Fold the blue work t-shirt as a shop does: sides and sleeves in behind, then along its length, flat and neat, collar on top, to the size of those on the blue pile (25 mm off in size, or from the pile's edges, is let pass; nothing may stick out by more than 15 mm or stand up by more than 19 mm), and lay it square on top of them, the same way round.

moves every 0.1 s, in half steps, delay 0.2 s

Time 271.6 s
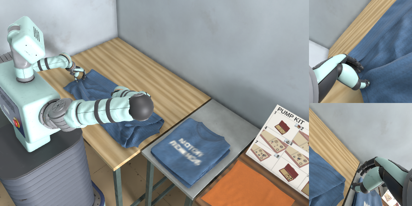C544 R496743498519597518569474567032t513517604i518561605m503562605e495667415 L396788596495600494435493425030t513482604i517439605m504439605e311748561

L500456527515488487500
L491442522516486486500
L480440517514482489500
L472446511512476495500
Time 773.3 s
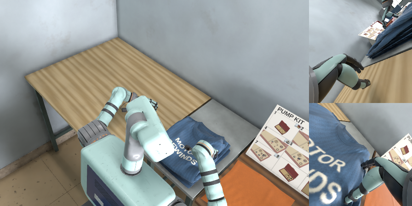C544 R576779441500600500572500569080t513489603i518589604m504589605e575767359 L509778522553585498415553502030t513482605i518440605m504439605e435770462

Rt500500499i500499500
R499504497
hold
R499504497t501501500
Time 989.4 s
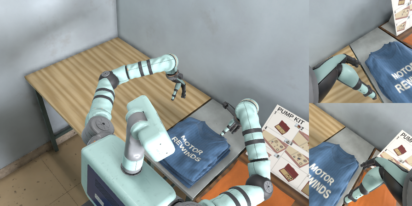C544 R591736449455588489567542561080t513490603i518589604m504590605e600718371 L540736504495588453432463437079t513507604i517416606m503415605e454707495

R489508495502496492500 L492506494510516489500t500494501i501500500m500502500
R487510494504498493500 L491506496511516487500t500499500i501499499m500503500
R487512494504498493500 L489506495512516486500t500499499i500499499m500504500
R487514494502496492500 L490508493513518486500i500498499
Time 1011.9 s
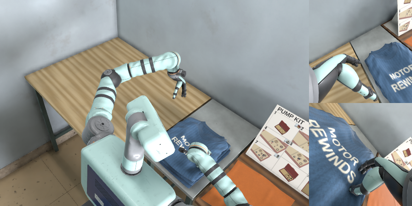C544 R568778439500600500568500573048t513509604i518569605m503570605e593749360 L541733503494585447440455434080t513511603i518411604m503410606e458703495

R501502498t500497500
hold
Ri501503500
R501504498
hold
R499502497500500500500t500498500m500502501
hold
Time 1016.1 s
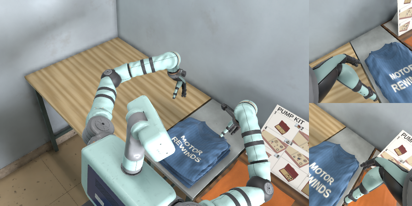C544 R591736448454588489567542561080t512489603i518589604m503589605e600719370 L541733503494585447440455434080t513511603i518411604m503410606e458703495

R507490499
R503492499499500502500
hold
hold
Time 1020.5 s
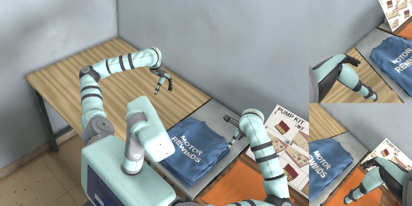C544 R591723427469595491563527573080t512489603i518589604m503589605e609712351 L520723501493594466426472438080t513511603i518411604m503410606e435697492

hold
hold
hold
hold
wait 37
done
